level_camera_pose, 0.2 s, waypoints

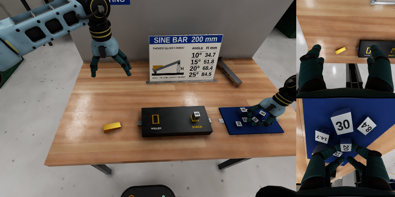R 499 581 301, -30 94 -17, 50 0 -86, 19, tips 18 -17 130, 19 19 131, -19 11 129, -19 -11 129. L -141 352 398, 0 100 0, 100 0 5, 112, tips 19 66 131, 19 -66 131, -19 -66 131, -19 66 131. Base. Camera 1515, 0 80 60, 100 0 0
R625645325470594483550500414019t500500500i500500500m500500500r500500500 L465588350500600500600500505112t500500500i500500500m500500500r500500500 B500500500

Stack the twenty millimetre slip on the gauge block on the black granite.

R625644325470594483551500414003t500518492i500473487m500480489r500520489
